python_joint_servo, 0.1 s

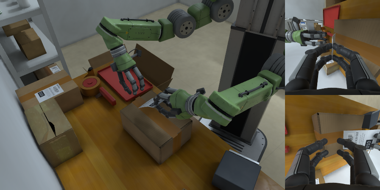R joints 31 -13 80 40 92 -149 -36, 483 -298 929, 11 49 -87, 19 85 50, 24, tips 18 -20 146, 18 20 147, -18 20 147, -18 -20 146. L joints -16 9 45 50 95 -112 -39, 514 -150 965, -15 -85 -51, 10 50 -86, 0, tips 19 5 146, 18 -6 146, -18 -7 146, -18 5 146. Torso joints 708. Base. Camera 975 173 1536, -54 -48 -69, -61 79 -7
right.servo_j([0.535, -0.223, 1.390, 0.692, 1.610, -2.608, -0.633])
right.gripper.move(0.024)
right.move_thumb(0.018, -0.020, 0.146)
right.move_index(0.018, 0.020, 0.147)
right.move_middle(-0.018, 0.020, 0.147)
right.move_ring(-0.018, -0.020, 0.146)
left.servo_j([-0.279, 0.151, 0.791, 0.869, 1.666, -1.956, -0.683])
left.gripper.move(0.000)
left.move_thumb(0.019, 0.005, 0.146)
left.move_index(0.018, -0.006, 0.146)
left.move_middle(-0.018, -0.007, 0.146)
left.move_ring(-0.018, 0.005, 0.146)
torso.move(0.708)
base.move(0.000, 0.000, 0.000)

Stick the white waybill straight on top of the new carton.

right.servo_j([0.536, -0.229, 1.397, 0.693, 1.614, -2.612, -0.631])
right.gripper.move(0.023)
right.move_index(0.018, 0.020, 0.146)
right.move_middle(-0.018, 0.020, 0.146)
left.servo_j([-0.288, 0.219, 0.757, 0.808, 1.699, -1.981, -0.711])
left.move_thumb(0.019, -0.006, 0.141)
left.move_index(0.018, 0.011, 0.138)
left.move_middle(-0.018, 0.008, 0.139)
left.move_ring(-0.018, -0.008, 0.140)
